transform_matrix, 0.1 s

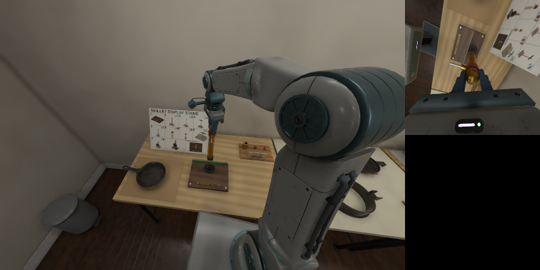R 456 222 369, 1 -1 -100, 86 51 0, 30. Base. Camera 3 168 792, 68 15 -71, 22 -98 0
matrix: -0.507 0.862 0.006 0.456 0.862 0.507 -0.007 0.222 -0.009 0.002 -1.000 0.369; gripper: 0.030
base: 0.000 0.000 0.000

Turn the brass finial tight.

matrix: -0.018 1.000 0.002 0.456 1.000 0.018 -0.004 0.223 -0.004 0.002 -1.000 0.369; gripper: 0.019
